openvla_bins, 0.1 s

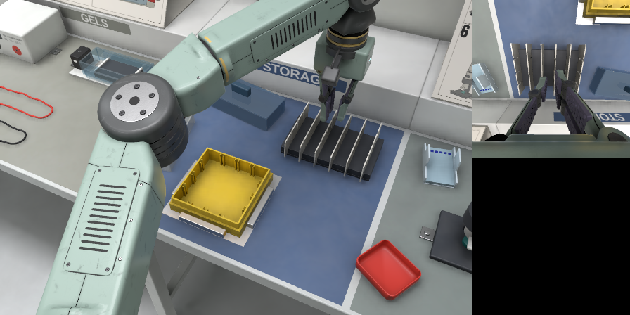R 180 -88 832, 4 67 74, -90 -30 32, 14. Base. Camera 676, -4 -66 -75

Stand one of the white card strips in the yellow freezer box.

128 128 128 128 128 128 30 128 128 128
